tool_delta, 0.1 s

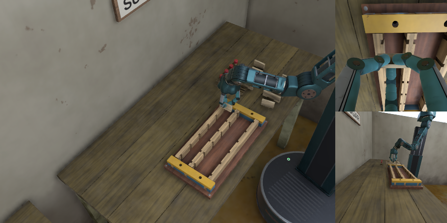R 190 1145 994, -3 100 -3, 35 -2 -94, 9, tips 0 -11 151, 10 6 151, -14 8 152. Base. Camera 1260, -6 77 64, 100 7 0

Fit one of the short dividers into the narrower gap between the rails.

R474521507499499499491t499504498i496502498m511492494 B500500500
